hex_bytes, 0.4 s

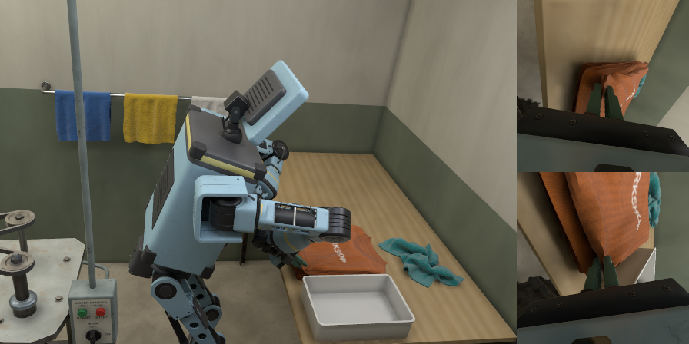R 283 1120 1390, 77 62 14, 61 -78 11, 7. L 247 1120 1602, 78 61 12, 60 -79 11, 9. Base. Camera 1981, 5 47 88, 99 -11 0

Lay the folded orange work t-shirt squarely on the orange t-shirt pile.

7FF7907989258337F7F5182C78B7939247EF812F24800800800
